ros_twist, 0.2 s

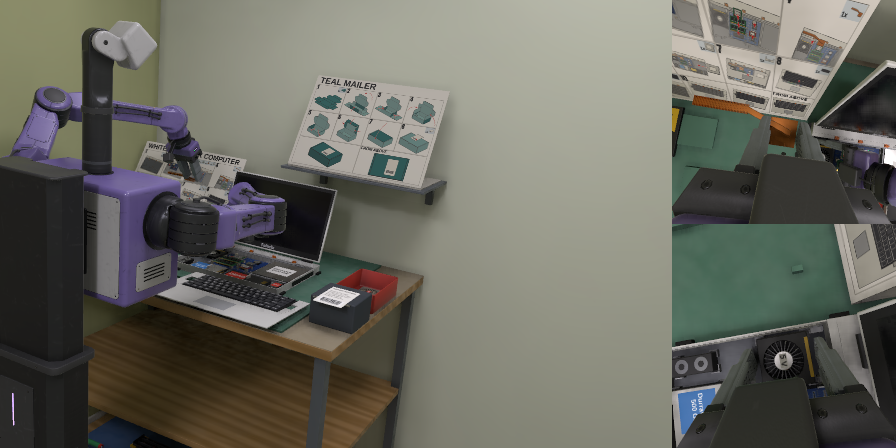R 606 86 851, 1 50 -87, 100 0 1, 73. L 669 221 1051, 50 0 -87, 1 -100 0, 34. Base. Camera -1002 -1055 1486, 88 40 -26, 44 -89 10

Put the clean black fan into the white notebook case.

right_twist: {linear: {x: -0.003, y: 0.002, z: 0.058}, angular: {x: 0.00, y: 0.00, z: 0.00}}
right_gripper: {position: 0.073}
left_twist: {linear: {x: -0.008, y: -0.043, z: -0.032}, angular: {x: 0.00, y: 0.00, z: 0.00}}
left_gripper: {position: 0.001}
cmd_vel: {linear: {x: 0.000, y: 0.000}, angular: {z: 0.00}}
